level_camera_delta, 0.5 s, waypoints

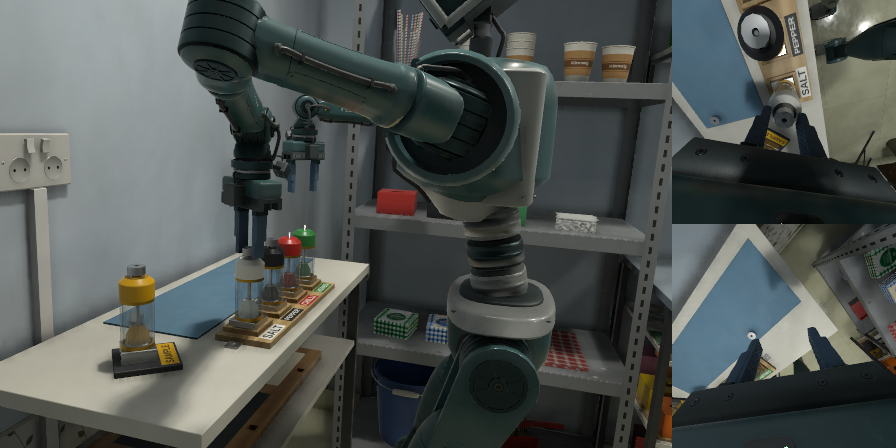R -81 163 1431, 0 100 0, 72 0 69, 65. L -139 213 910, -1 100 0, 70 0 -71, 36. Base. Camera 369, 1 18 98, 100 -5 0

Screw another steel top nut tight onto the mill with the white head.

R500500500 L500500500500503500464 B500500500
